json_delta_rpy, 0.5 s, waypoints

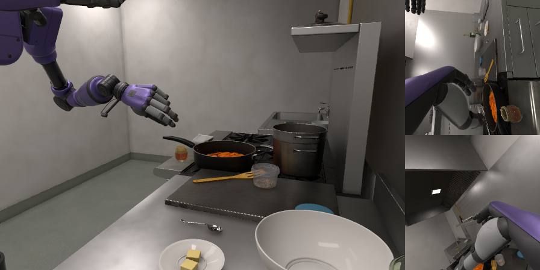R 683 -42 1520, -20 96 -21, 87 27 42, 168, tips 26 -19 216, 37 182 218, 7 183 219, -22 184 213, -49 181 180. L 602 551 1128, 62 51 -60, -74 64 -22, 84, tips 26 -27 218, 41 -137 219, 11 -137 220, -17 -71 115, -38 -69 104. Camera 1209 -589 1348, -35 91 -22, 94 35 -1

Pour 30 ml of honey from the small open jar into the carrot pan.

{"right": {"position": {"x": -0.2, "y": 0.1, "z": 0.2}, "rotation": {"roll": 0.0, "pitch": -0.1, "yaw": -0.1}, "thumb": {"thumb_x": -0.1, "thumb_y": 0.0, "thumb_z": 0.0}}, "left": {"position": {"x": -31.3, "y": -2.3, "z": -83.2}, "rotation": {"roll": 11.0, "pitch": 6.5, "yaw": -4.0}, "thumb": {"thumb_x": 0.1, "thumb_y": 0.0, "thumb_z": 0.1}, "index": {"index_x": 0.0, "index_y": 0.4, "index_z": 0.5}, "middle": {"middle_x": 0.0, "middle_y": -0.2, "middle_z": 0.0}, "ring": {"ring_x": -0.1, "ring_y": 0.0, "ring_z": 0.8}, "little": {"little_x": 0.4, "little_y": 0.0, "little_z": 0.0}}}
